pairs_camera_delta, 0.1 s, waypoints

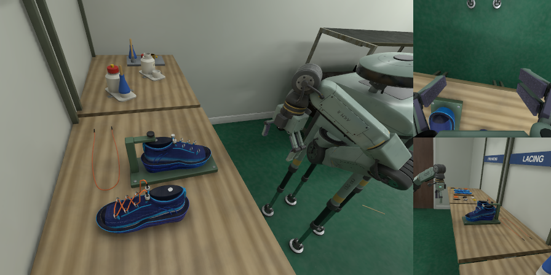R 244 30 690, -10 76 64, 48 60 -64, 120. Base. Camera 577, 10 -77 -64

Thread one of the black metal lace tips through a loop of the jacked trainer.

noop
